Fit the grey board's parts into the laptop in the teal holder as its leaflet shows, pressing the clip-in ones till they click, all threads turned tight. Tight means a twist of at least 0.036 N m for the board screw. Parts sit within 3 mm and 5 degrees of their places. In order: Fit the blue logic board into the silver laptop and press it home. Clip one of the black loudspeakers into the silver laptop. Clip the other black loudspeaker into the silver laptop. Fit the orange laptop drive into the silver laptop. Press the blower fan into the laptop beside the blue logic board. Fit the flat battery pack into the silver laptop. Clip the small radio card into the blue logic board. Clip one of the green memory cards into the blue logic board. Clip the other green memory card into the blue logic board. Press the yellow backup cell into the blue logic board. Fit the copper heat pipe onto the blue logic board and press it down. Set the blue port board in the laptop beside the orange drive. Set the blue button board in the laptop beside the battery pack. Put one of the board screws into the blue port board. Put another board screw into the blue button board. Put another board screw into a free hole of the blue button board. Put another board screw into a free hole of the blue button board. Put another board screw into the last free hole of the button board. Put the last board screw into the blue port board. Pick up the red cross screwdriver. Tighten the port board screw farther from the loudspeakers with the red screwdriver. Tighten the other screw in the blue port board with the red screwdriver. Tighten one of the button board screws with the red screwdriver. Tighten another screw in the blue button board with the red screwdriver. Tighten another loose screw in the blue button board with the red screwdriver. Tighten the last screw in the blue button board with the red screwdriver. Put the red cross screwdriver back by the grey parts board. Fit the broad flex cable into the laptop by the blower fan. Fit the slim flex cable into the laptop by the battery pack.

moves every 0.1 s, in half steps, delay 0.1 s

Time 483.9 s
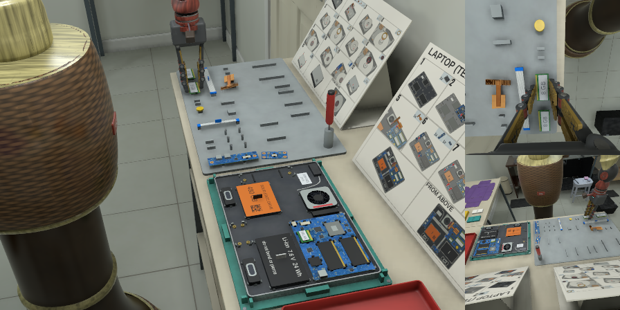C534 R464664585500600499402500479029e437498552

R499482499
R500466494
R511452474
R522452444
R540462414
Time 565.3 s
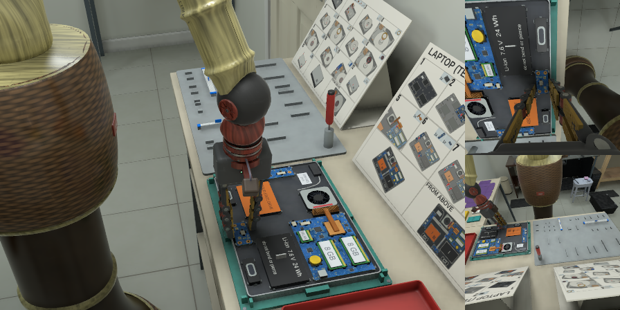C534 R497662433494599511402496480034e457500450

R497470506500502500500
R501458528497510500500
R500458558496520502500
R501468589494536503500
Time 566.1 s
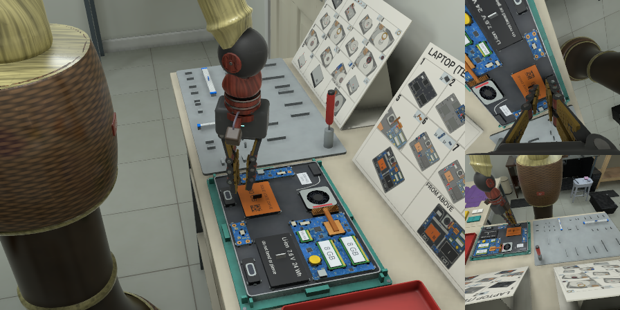C534 R499654457496600507402494520015e456491465

R504496598493572502500
R503498596494572500500
R501498598494570500500
R503498599496570499500
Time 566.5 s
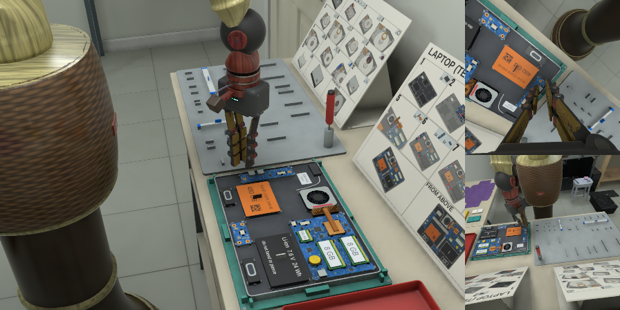C534 R500653477498600503425496566015e458488479

R503500599496568499500
R504500592497560500500
R504502583499548499500
R503504569499536499500
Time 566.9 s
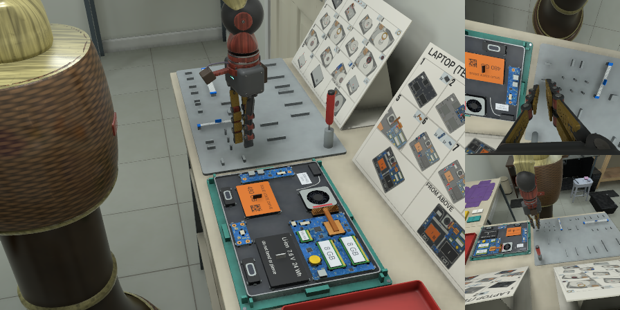C534 R501654497499600499461500592015e460487493

R500506555500526500500
R501506540501518499500
R501506528501510499500
R499508513
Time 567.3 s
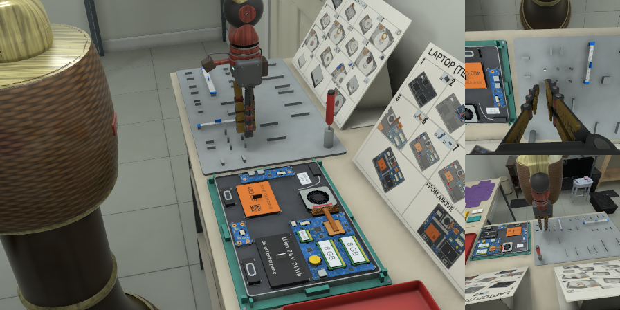C534 R502655508500600498478502597015e460489501

R499508504503502500500
hold
R497500497
hold
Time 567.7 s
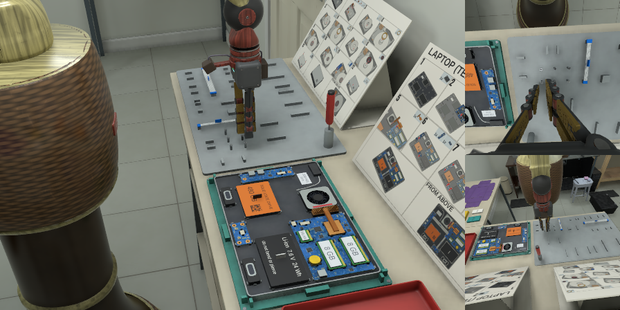C534 R502657509500600499479501598015e461491503

hold
hold
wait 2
R501498496
R500498494
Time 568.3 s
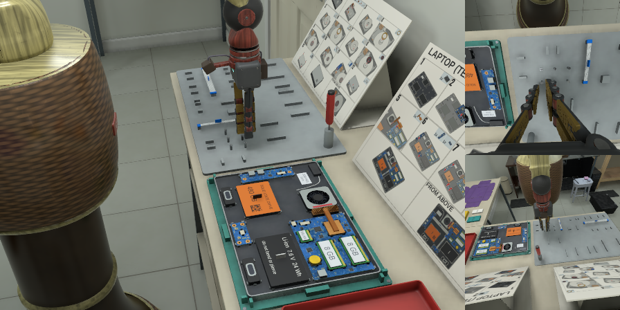C534 R502657509500600499479501598015e461491503

hold
hold
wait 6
R500502497
R500508497
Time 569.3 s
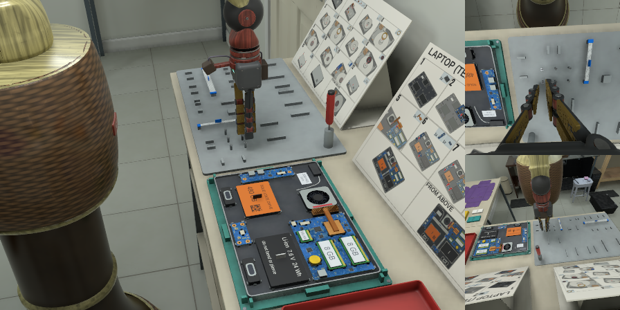C534 R502657509500600499479501598015e461491502

R499516499
R499520499
R499518499
R499512499
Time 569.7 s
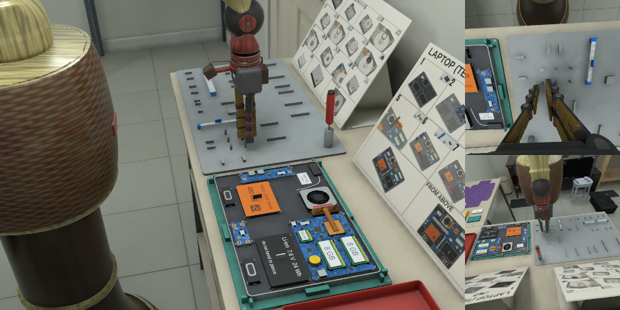C534 R502661509500600499479501598015e463494503

R497504497499500499500
R497502497
hold
hold
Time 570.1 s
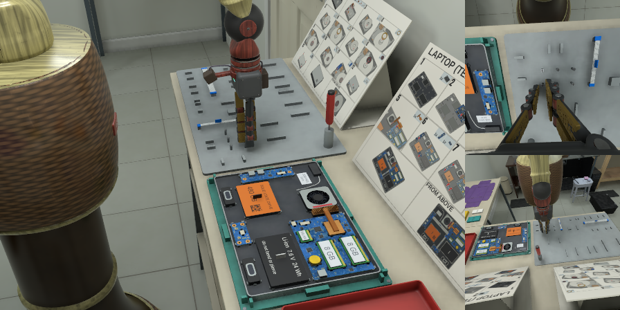C534 R502663509500600499479501598015e464495503

hold
R499496499500500500485
hold
hold
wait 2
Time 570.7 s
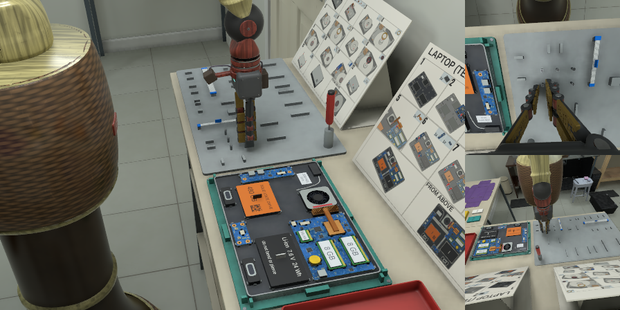C534 R502663509500600498479501598015e464495503

hold
hold
hold
hold
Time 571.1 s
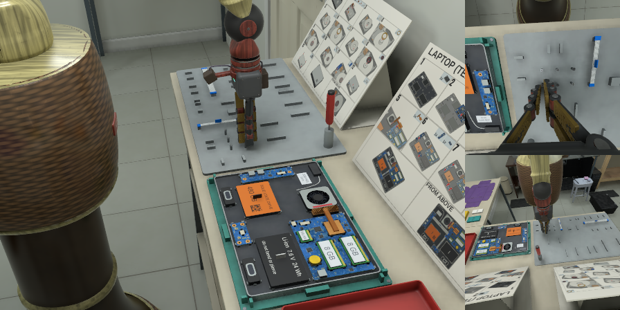C534 R502663509500600498479501598006e464495503

hold
hold
hold
R498482496
R501468493
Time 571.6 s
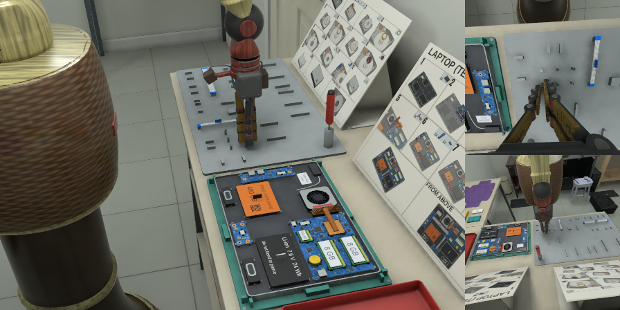C534 R502663509500600499479501598006e464495503

R519460471
R538462445
R560474419501500501500
R568486408
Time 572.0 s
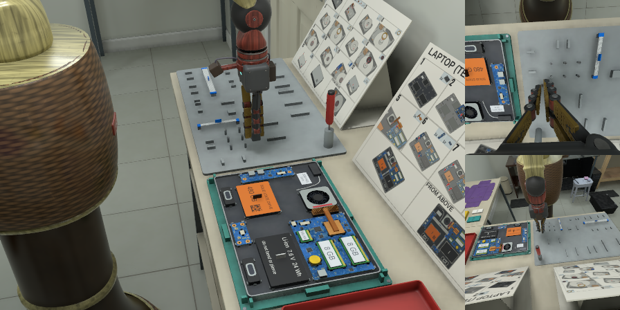C534 R507656502500600499479501598006e463491499

R565496410500500500500
R557500422
R544504439
R533504454
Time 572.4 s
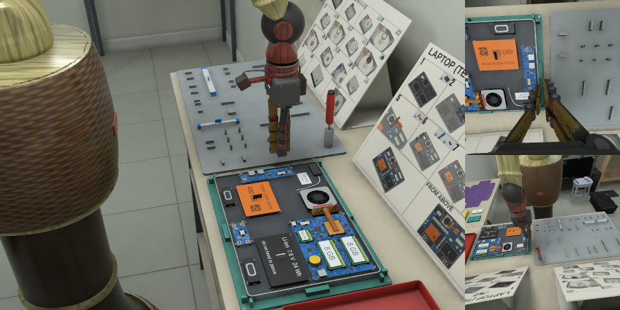C534 R521656484499600500479500598006e468494487

R520510470
R512514481
R504514493
R501508499
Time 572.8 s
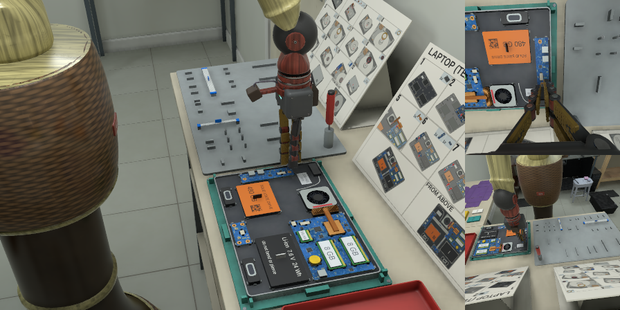C534 R525659478499600499479500598006e471498483

hold
R497498500501500499500
R497498500
hold
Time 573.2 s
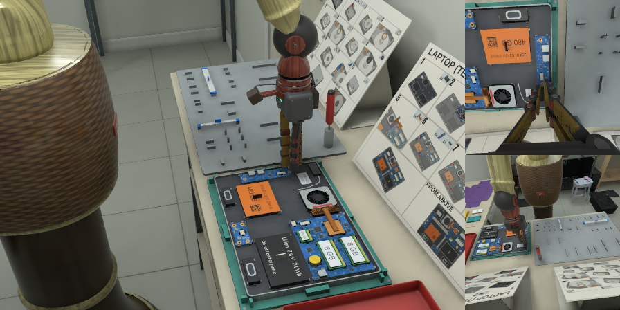C534 R525660478500600500479500598006e472499483

hold
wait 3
R497496503
hold
hold
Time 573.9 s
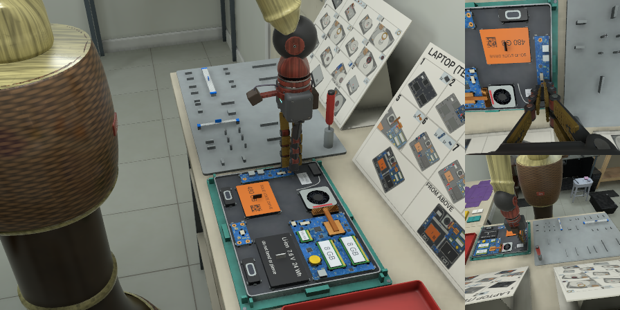C534 R525660478500600500479500598006e472499483

hold
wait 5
R499500499
R500502497
R498504496499500501500
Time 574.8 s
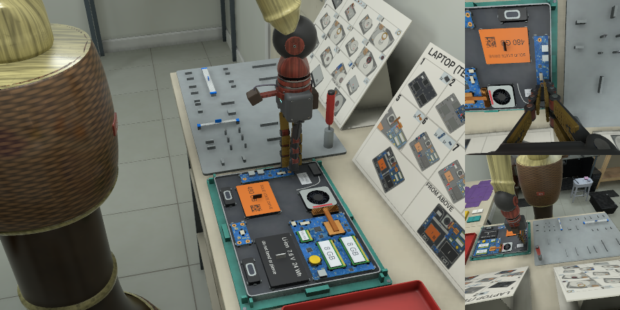C534 R525660479500600500479500598006e472500483

R499504499
R497502500
R497502500
hold
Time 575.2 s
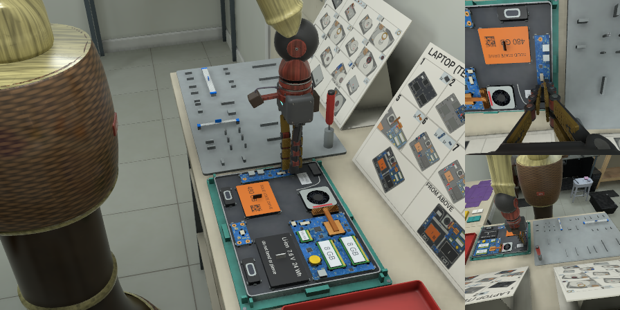C534 R526662478499600499479501598006e473501483

R497502500
hold
R499500499
hold
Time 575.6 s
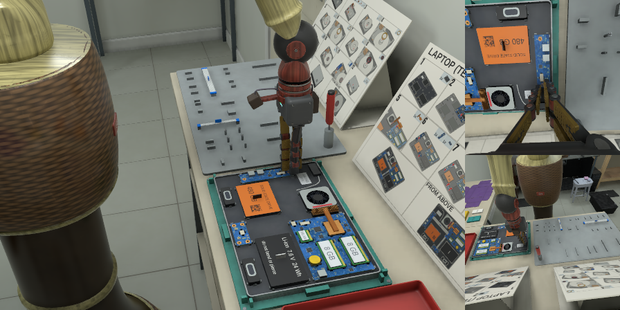C534 R525662478500600499479501598006e473501483

hold
R499498499500500500510
R499498499500500500506
hold
hold
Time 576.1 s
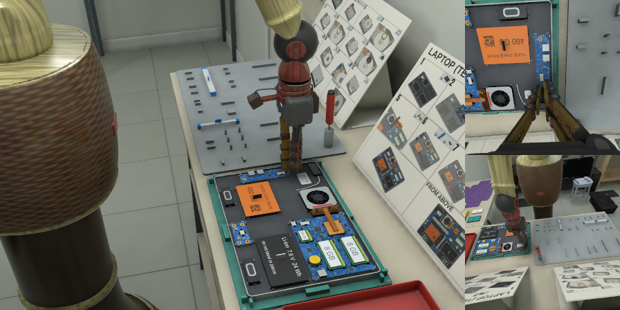C534 R525662478499600499479501598005e473501483

hold
hold
hold
hold
R497482500500500500503
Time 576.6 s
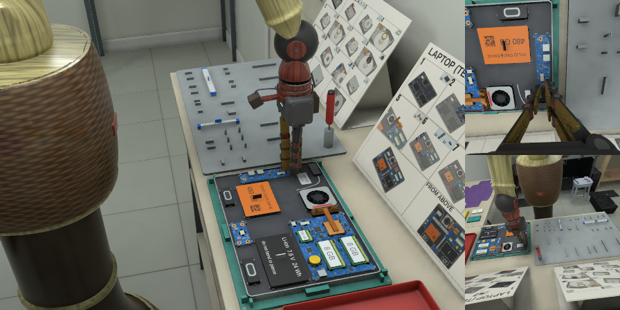C534 R525662478499600499479501598011e473501483

R493468504
R472458521500508500500
R443462543500518500500
R418472566500532500500
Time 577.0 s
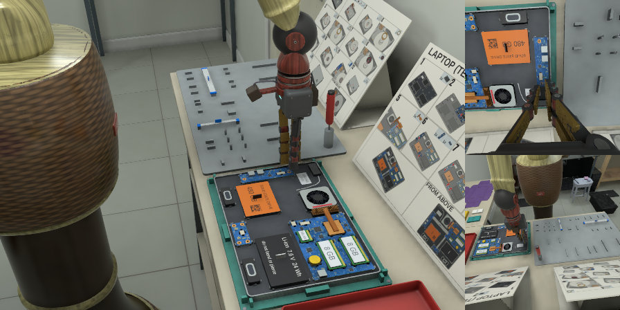C534 R524658480499600499481501598012e470497484

R405486578500542500500
R403496579500546500500
R410500572500544500500
R424502560501536501500
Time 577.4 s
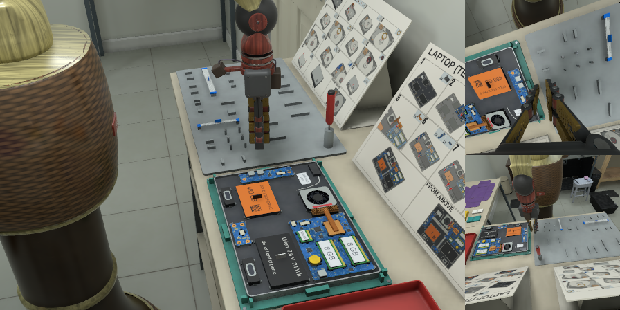C534 R506654494500600499507501600015e462489493

R439502547501528501500
R454504534501518501500
R467504524501510501500
R478508512501504501500
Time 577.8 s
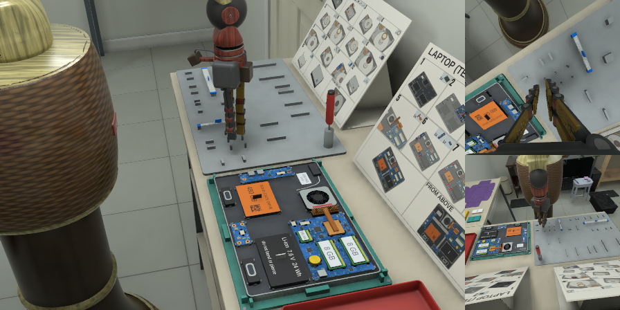C534 R493655505500600498528502596015e457487501

R490508505
R497506500
hold
hold
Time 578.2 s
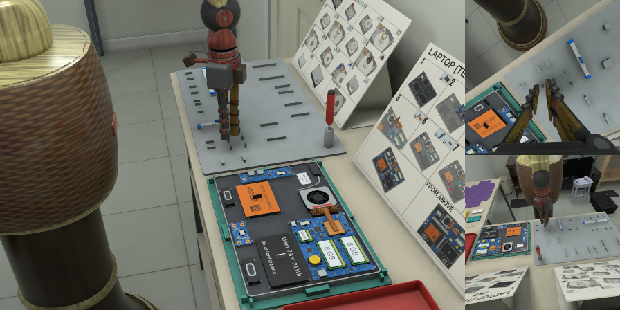C534 R490657507500600498530502595015e457488502

hold
hold
hold
R498498496
hold
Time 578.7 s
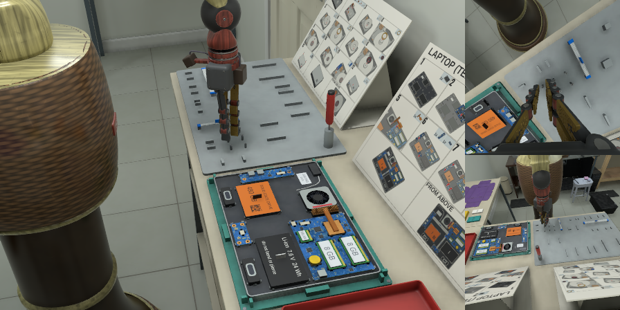C534 R490657507499600499530501595015e457488502

hold
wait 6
R499502499
R499510499501502499500
R499518499
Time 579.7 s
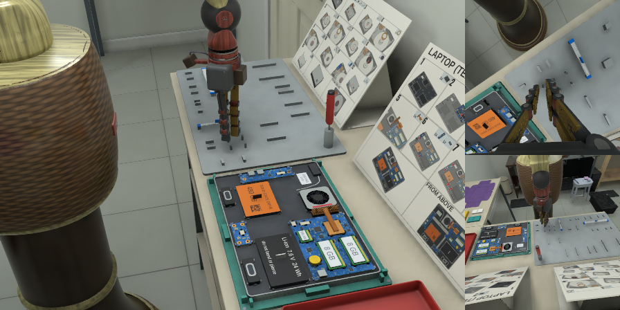C534 R490657507499600499530501595015e458488502

R499522499
R499518499
R499512499
R499504499
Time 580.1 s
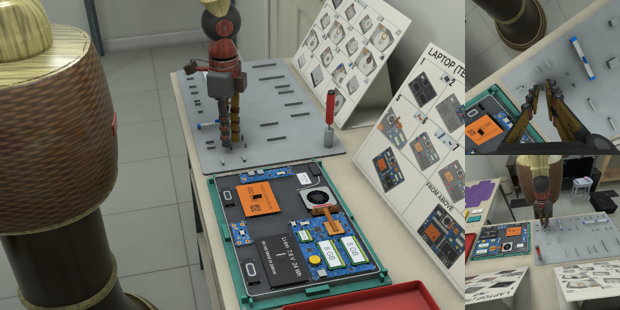C534 R490662507500600499531501595015e460492502

R497502497
hold
hold
R499496499500500500485
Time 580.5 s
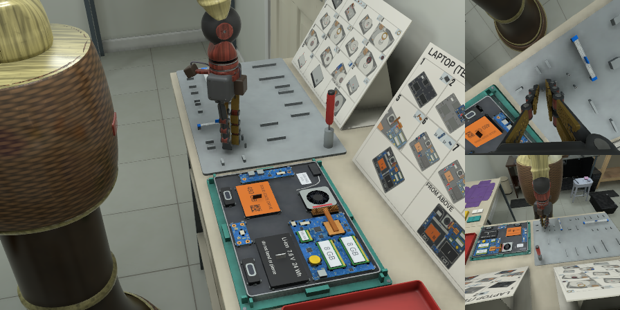C534 R490663507500600499531501595015e461493502

hold
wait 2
R497498497
hold
hold
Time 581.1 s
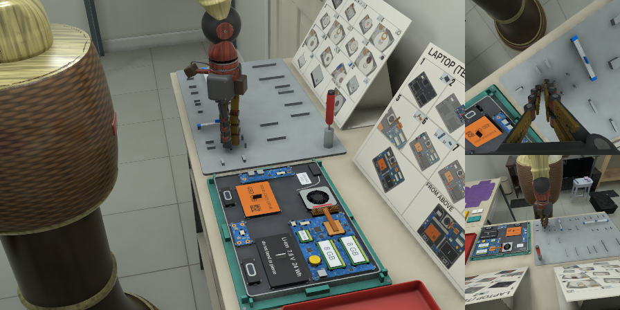C534 R490663507500600499531501595006e461493503

hold
hold
hold
R497482497e490494496
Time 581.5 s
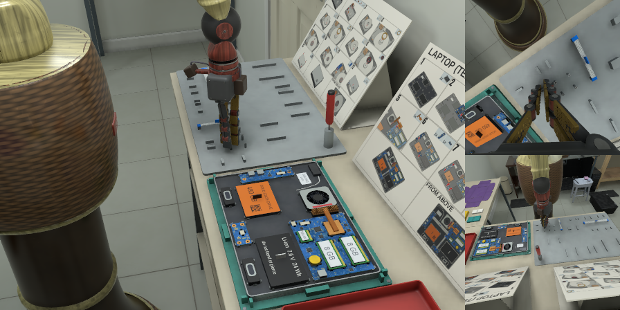C534 R490663507500600499531501595005e461493502

R498468490e484482491
R500460462500504500500e484476471
R506464426500508500500
R510476391501514501500
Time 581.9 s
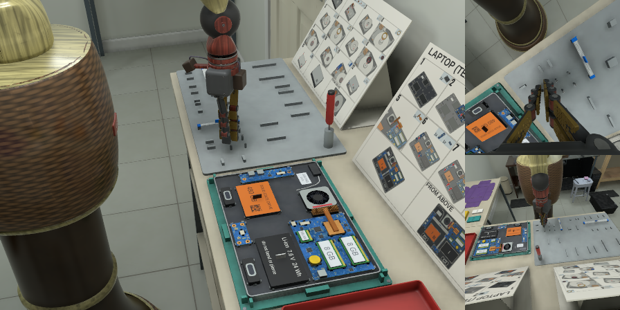C534 R490658505500600499531501595005e457489500

R513484369500520500500
R513490361499524501500
R512494360497526500500
R510498361497526500500
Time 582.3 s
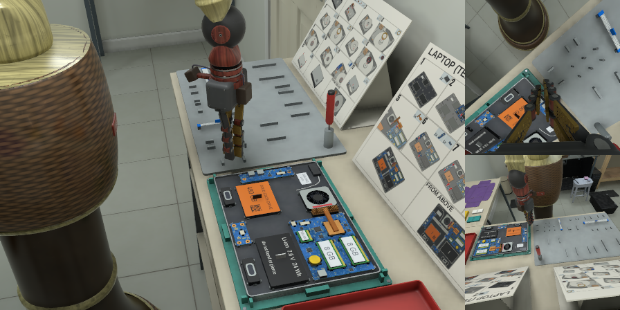C534 R493655480500600501544499590005e457487483

R510498367496526499500
R508500381497522500500
R508502398497516500500
R506506421497510500500
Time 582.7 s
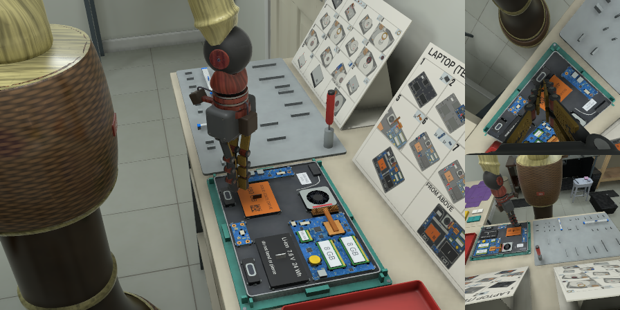C534 R495655453500600501559499581005e456489466

R505506439497508500500
R503508459
R501510473497502500500
R498510487497502500500
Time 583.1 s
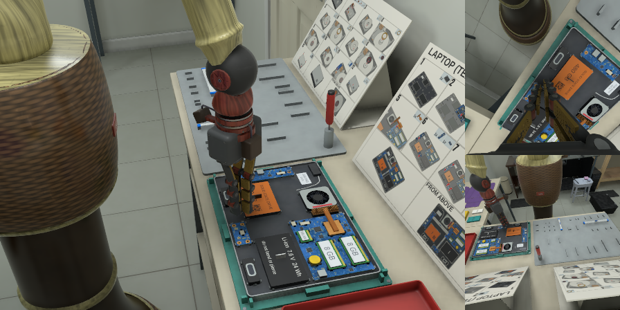C534 R497657439499600501564500577005e456492457

R500508497
R499504501
hold
hold
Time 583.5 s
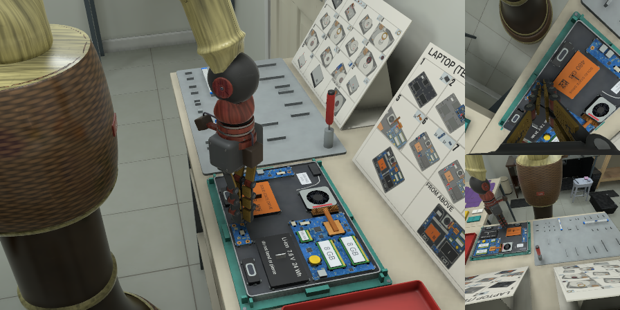C534 R497659437499600500564501577005e458494456

R499498501
hold
hold
hold
hold
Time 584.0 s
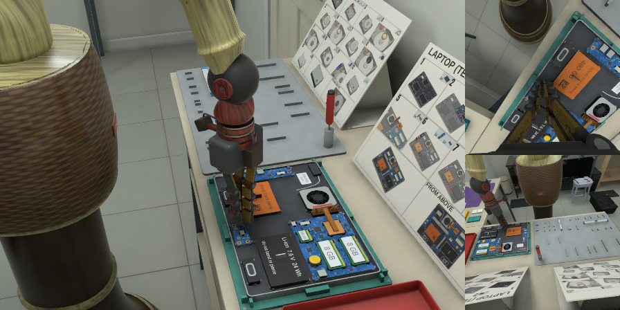C534 R497660437499600500564501577005e458494456

R497496503
R497496506
hold
R497496503
hold
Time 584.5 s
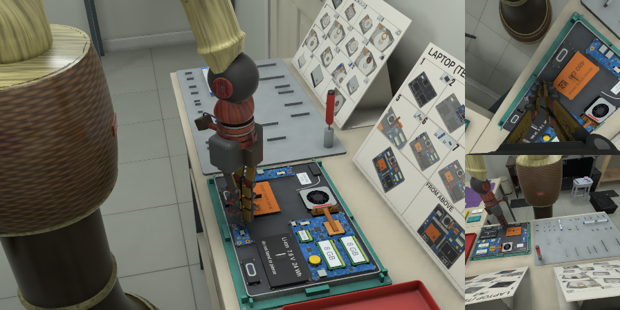C534 R497660438499600500564501577005e458494457

hold
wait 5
R497500503
R497504503500498500500
R497506503
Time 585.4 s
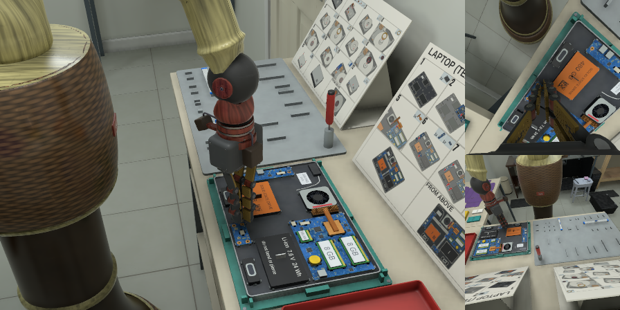C534 R497660438499600500564501577005e458494456

R497506503
R497504503
R499502501
R499500501
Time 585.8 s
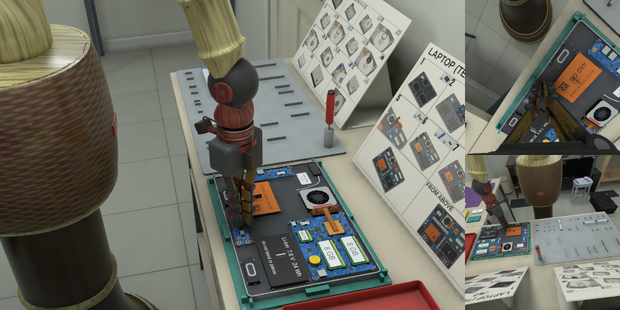C534 R497662438499600500564501577005e459496456

R499500501
R496500502
hold
hold
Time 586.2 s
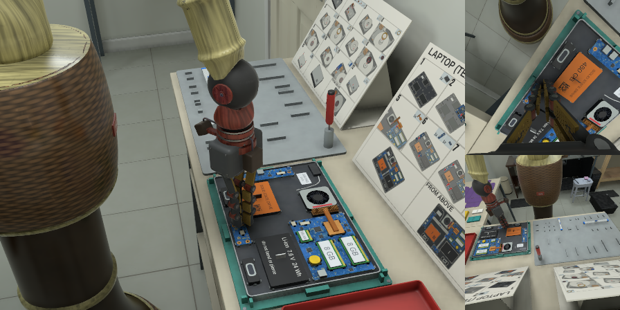C534 R497662438500600500564500577005e459496456

R496498502500500500510
R497498503500500500506
hold
hold
hold
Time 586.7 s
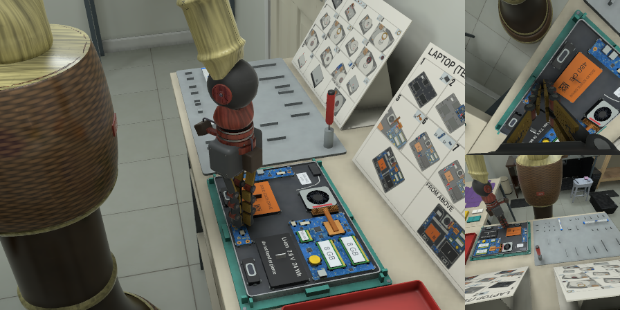C534 R497662438500600500564500577005e459496456

hold
hold
R497498500
hold
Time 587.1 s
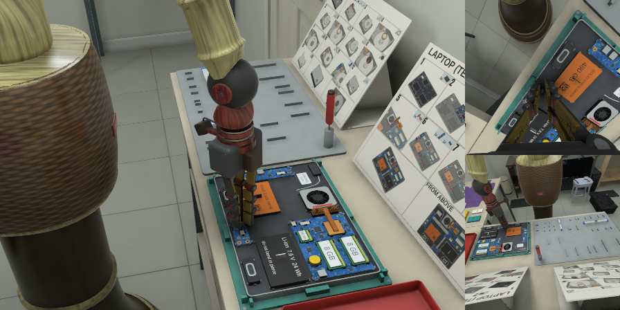C534 R497662438500600500564500577011e459496456

hold
hold
R499484501500500500503
R497470509500498500500
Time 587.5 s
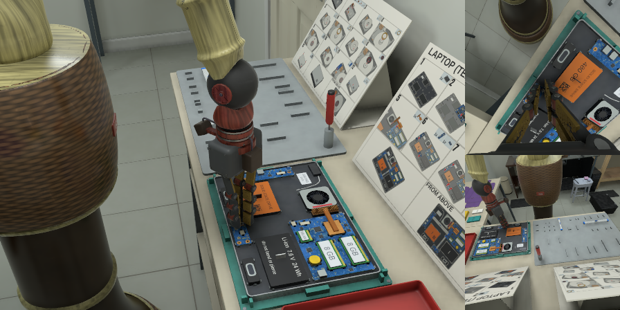C534 R497662438500600500564500577012e459496456

R495460531500492500500
R490462563500486500500
R488472594500472500500
R486482614500460500500
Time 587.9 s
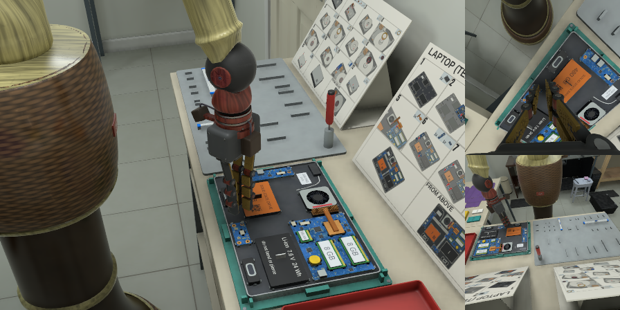C534 R496656444500600500560500580015e456490461

R485492621500450500500
R488494621500446500500
R485498621501442501500
R485498618503440500500
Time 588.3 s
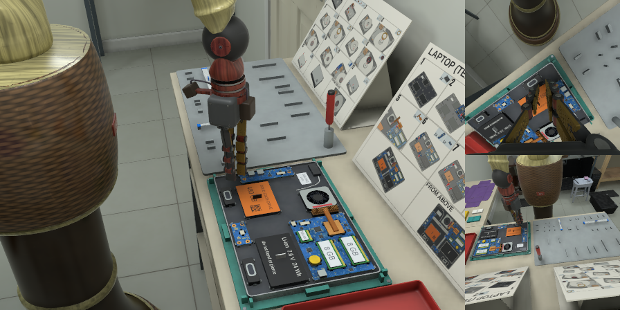C534 R494654468500600499531502595015e456486476

R485498618503442500500
R485498618503444500500
R486500611503450500500
R487500601503458500500
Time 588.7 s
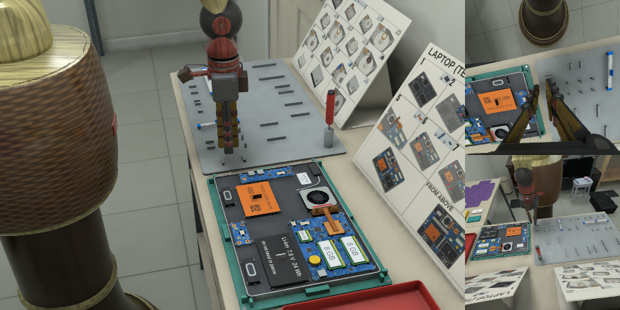C534 R491654492500600498490502599015e456485492

R490502584503468500500
R492502567503478500500
R494504547503486500500
R497506533503492500500
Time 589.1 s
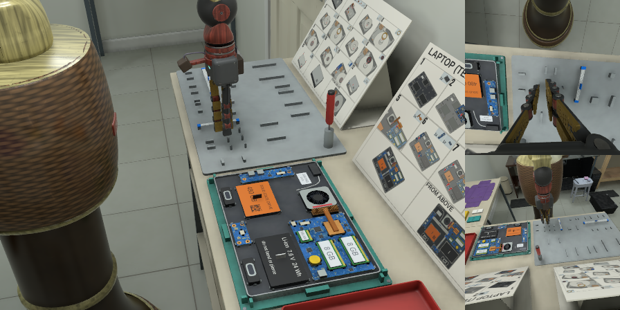C534 R489655510500600498466501594015e455486504

R498508517501496501500
R499506507
R500504500
hold
